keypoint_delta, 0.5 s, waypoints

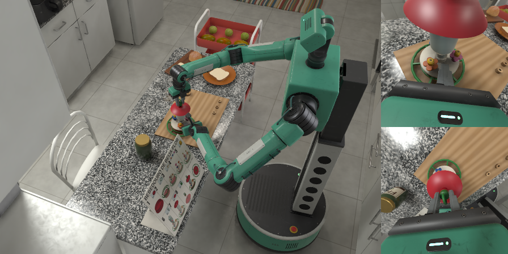R -78 1435 1439, -1 100 2, 83 -1 55, 23. L -47 1585 1408, -35 55 75, 90 0 43, 0. Base. Camera 1647, -1 75 66, 100 1 0

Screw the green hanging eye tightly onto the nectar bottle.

R498496501520500531483500463 L500512500507507498499507494 B500500500
